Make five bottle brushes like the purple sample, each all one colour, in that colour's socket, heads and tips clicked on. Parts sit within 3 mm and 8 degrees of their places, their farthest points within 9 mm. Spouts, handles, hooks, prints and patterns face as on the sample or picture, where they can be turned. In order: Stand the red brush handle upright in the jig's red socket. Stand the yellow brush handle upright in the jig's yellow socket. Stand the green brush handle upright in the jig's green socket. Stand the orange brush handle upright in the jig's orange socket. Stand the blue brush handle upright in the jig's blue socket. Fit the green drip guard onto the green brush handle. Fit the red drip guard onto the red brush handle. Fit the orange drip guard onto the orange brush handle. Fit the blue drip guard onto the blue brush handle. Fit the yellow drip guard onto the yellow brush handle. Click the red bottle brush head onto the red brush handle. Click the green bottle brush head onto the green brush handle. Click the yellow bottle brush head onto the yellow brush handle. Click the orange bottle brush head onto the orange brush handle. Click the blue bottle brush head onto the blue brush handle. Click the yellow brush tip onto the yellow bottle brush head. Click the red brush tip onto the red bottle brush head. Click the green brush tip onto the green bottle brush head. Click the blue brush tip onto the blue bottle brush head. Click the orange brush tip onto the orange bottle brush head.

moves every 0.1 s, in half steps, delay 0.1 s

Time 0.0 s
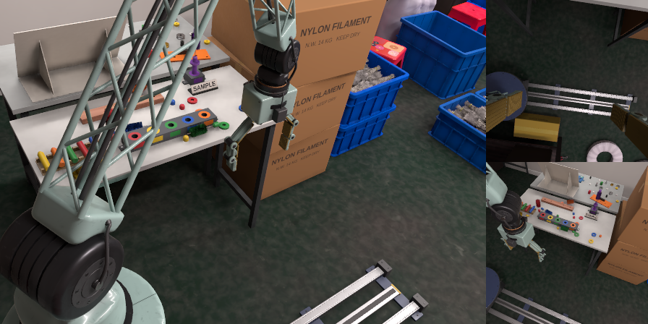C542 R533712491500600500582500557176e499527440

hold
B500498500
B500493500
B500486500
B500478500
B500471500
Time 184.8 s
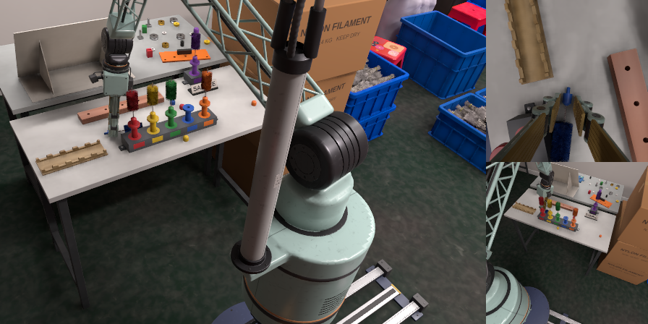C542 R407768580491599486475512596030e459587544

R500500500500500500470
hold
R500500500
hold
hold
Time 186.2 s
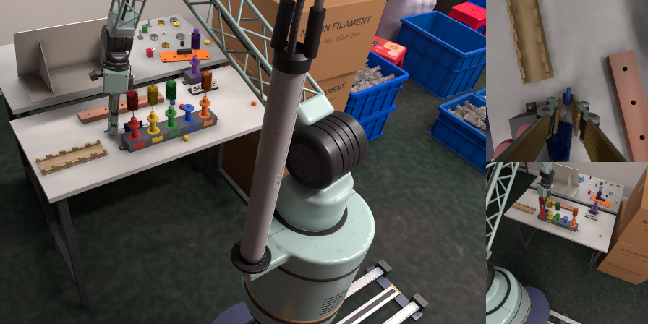C542 R407765580491599486475511596018e461584543

R502412512519486487500
R504410511525482482500
R507412512529478481500
R511412513531478480500
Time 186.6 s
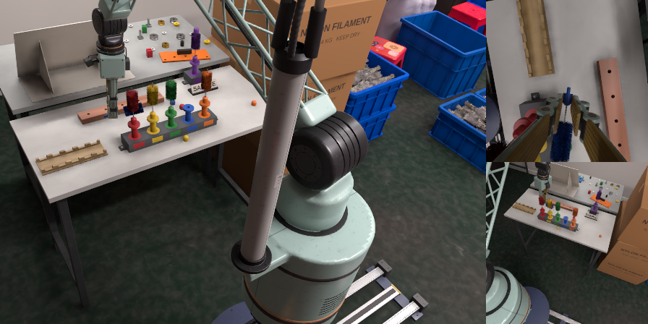C542 R408748583497600497468502595018e462570534

R518412515533478479500
R524414513532478478500
R530414512532480478500
R536416512530480478500
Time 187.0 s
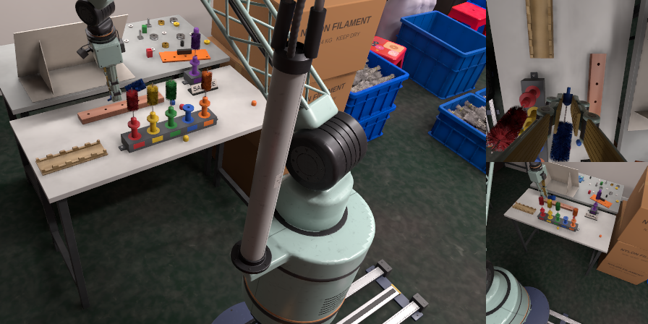C542 R411730585507598518453487587018e462556520

R545420511530478478500
R553424511530478478500
R563432509530478478500
R574440509530478478500
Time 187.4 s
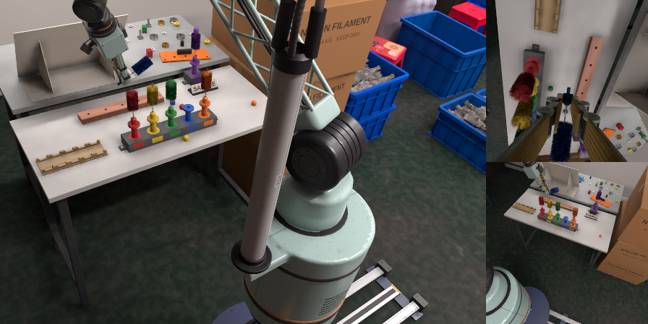C542 R419715587514592537439478577018e466544509

R579448507529478479500
R583456506529478479500
R591462505528478477500
R596470505528478477500
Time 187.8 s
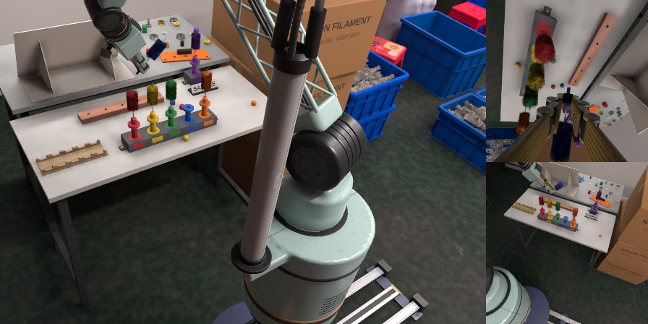C542 R436703589517579559423473558018e472535502

R598478507529478479500
R598486507529478479500
R599498504529478479500
R599512504527478480500
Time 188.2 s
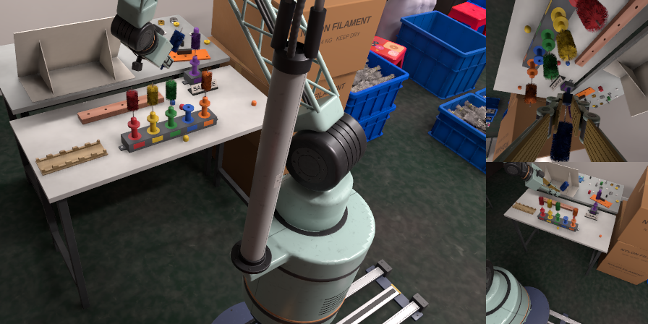C542 R456697590514564575411475539018e476532501

R596530507527476480500
R586546509525476480500
R557558511524478483500
R531564510520482486500
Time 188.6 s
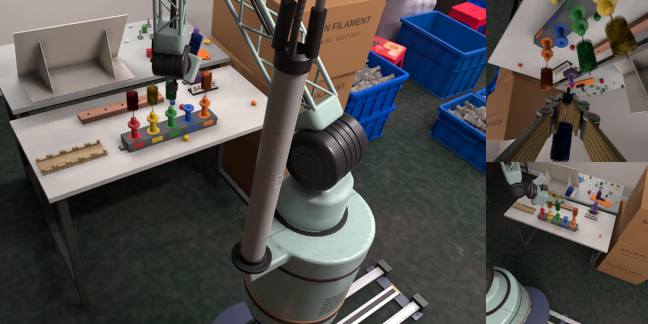C542 R475702591506550587403481518018e473542514

R518568508519484487500
R507568508517484489500
R499570509517482489500
R492570507516482490500
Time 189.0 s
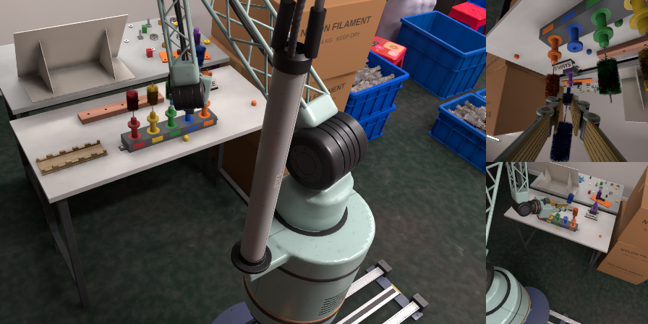C542 R480715593499538592401489503018e463567532

R488570509516480490500
R486572507516480492500
R485564505514482493500
R487556505511486494500
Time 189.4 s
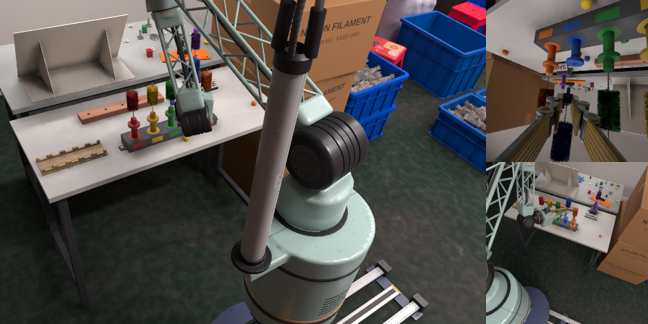C542 R478729594490529595401496490018e457595545

R492538503506490498500
R496524501502496499500
R498514501500498500500
hold
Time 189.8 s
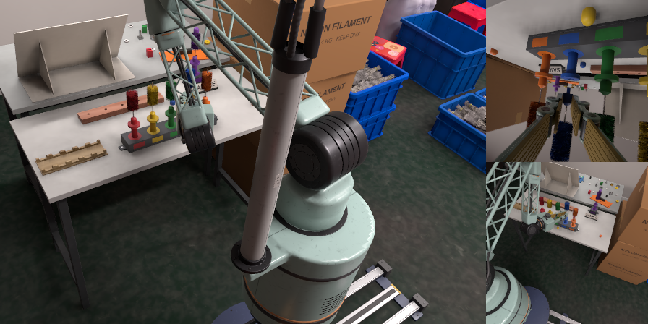C542 R476738595484524596401500484018e455611551

hold
hold
hold
R500508500
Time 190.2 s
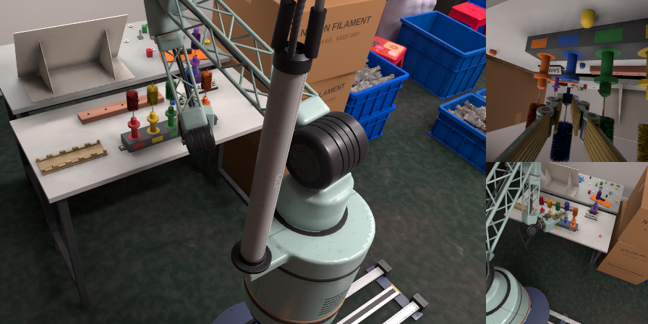C542 R476738595484524596401500483018e455611552

R500518500499500498500
R500524500
R500522500
R499518498
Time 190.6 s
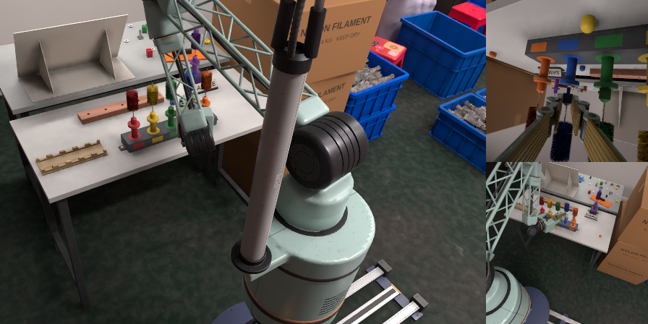C542 R476741595484524596401501483018e455614552

R500514500
R502516499
R502516499
R500514500
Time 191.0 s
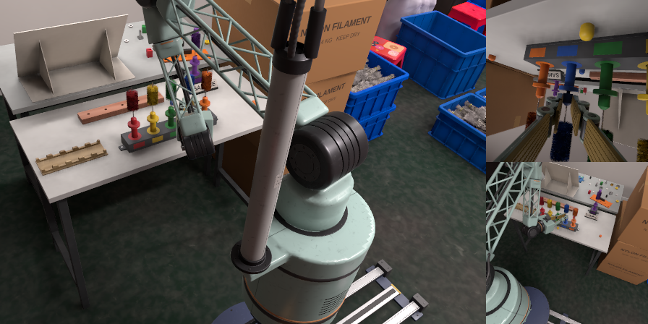C542 R476744595484524596401500483018e454618553

R500508500
R500498500
R500490500
R500488500
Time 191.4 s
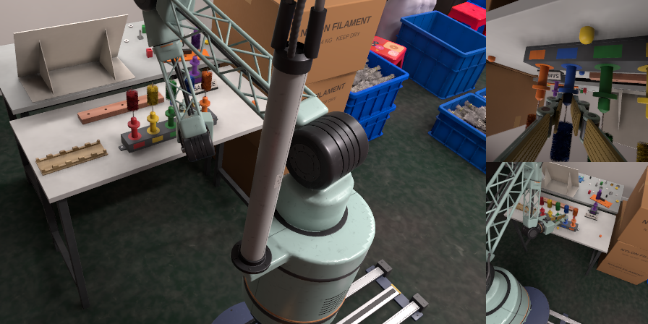C542 R476745595484523596401500483018e454620553

hold
hold
hold
R500504500
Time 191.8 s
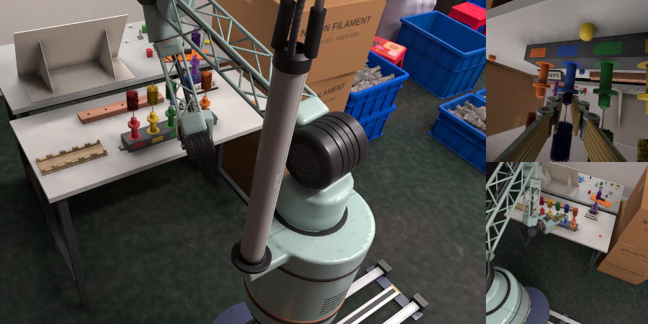C542 R476744595484525596401500483018e454617553

R500510500
hold
hold
hold
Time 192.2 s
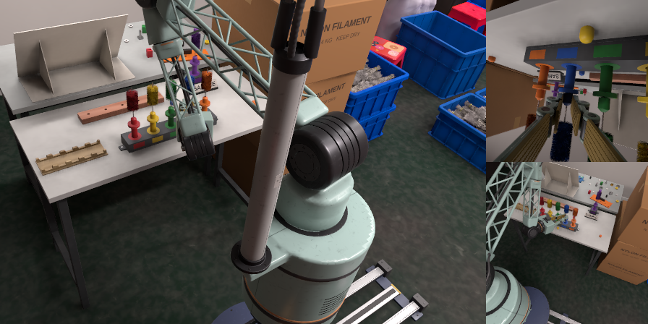C542 R476745595484524596401500483018e454619553

R500500500
R500500500500500500517
hold
hold
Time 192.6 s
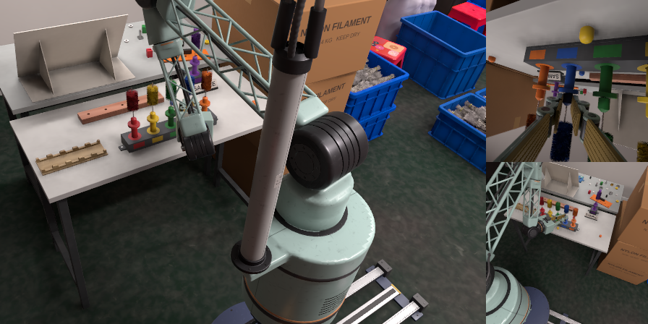C542 R476745595484524596401500483018e454618553

hold
hold
hold
R503496484
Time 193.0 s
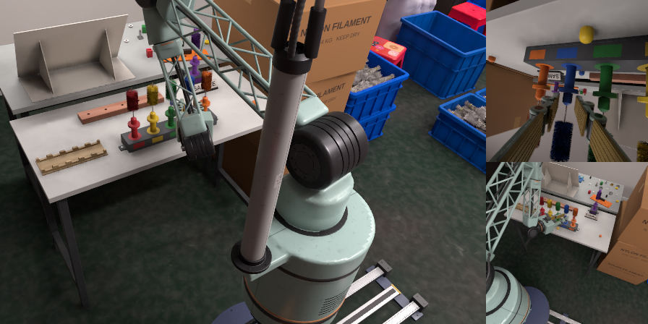C542 R476745595484524596401500483035e454618553

R507492468498500501500
R508492463489502498500
R505496473479504495500
R504498477469506492500
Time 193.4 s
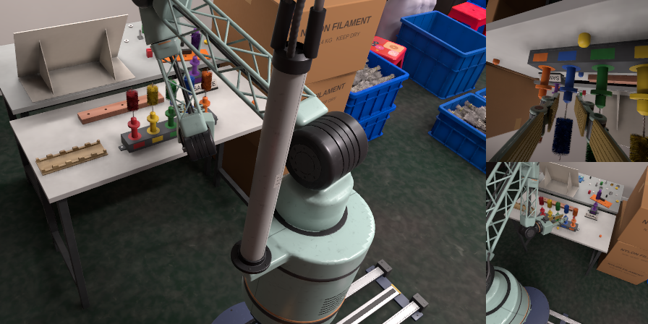C542 R477744590485529594401500484035e452617550

R503498480463506492500
R506500481459506492500
R508500482456506490500
R506502481457506492500
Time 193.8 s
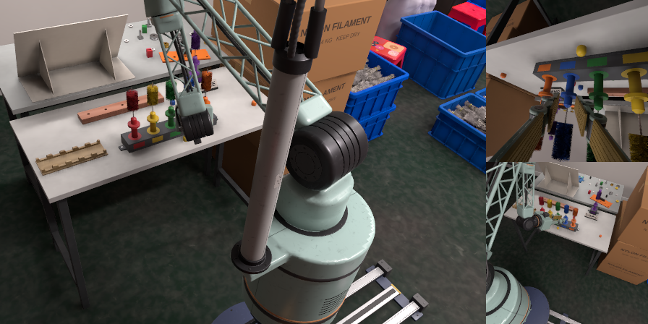C542 R478744585490551586401502487035e456594544

R503504480455506493500
R501508480456506495500
R502508482456506495500
R499512481454504497500
